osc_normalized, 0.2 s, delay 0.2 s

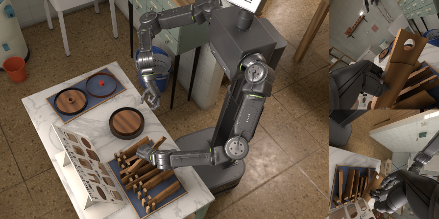R 489 40 351, 59 29 -75, -66 72 -24, 38, tips 13 14 105, 20 64 105, 5 65 105, -8 34 55, -18 33 50. L 561 197 189, 11 -16 -98, -36 91 -19, 4, tips 13 -32 104, 20 -48 105, 5 -48 105, -8 -34 48, -18 -35 43. Base. Camera 836 906 1637, -26 -52 -82, -92 38 6

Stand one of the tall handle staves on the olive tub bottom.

[0.000, 0.000, 0.000, 0.000, 0.000, 0.000, 0.06, 0.000, 0.000, 0.000, 0.000, 0.000, 0.000, 0.000, 0.000, 0.000, 0.000, 0.000, 0.000, 0.000, 0.000, 0.000, 0.015, -0.245, 0.070, -0.143, 0.249, 0.069, 1.00, 0.000, 0.000, 0.000, 0.000, 0.000, 0.000, 0.000, 0.000, 0.000, 0.000, 0.000, 0.000, 0.000, 0.000, 0.000, 0.000, 0.000, 0.000]
